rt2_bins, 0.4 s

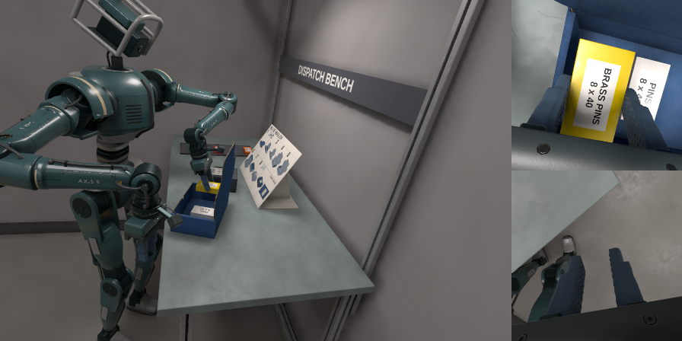R 396 -420 131, -2 -1 -100, 1 -100 1, 26. L 388 35 104, 34 5 -94, 13 -99 -1, 52. Base. Camera 719 -916 648, -14 90 -41, 97 22 14

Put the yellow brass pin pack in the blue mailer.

0 128 128 128 128 128 128 194 128 120 78 129 129 126 153 128 128 128
